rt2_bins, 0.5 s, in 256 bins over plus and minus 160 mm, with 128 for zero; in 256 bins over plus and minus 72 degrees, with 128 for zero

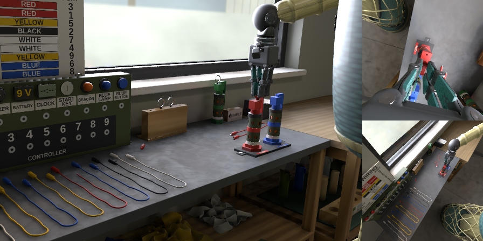R 531 -444 204, -1 -1 -100, 98 -20 -1, 13. Base. Camera 5 784 423, 54 -80 -24, -82 -57 5

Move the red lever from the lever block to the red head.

0 128 128 120 128 128 128 254 128 128 128
